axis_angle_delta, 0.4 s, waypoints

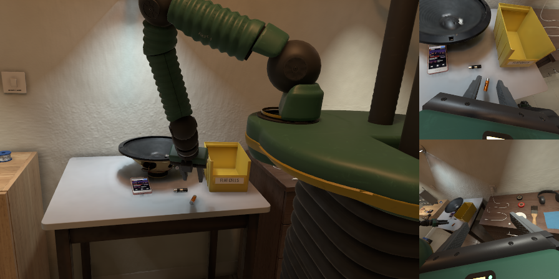R 346 -394 453, 66 53 -53, 53 -83 -16, 110. L 391 370 89, 58 -17 -80, -28 -96 0, 42. Base. Camera -613 452 513, 95 -12 -28, -11 -99 5

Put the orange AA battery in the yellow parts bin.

right position: 0.1 0.0 0.0
left position: 1.6 -0.5 -8.0; rotation: 0.09 0.40 -0.91 1.9
base: 0.0 0.0 0.0
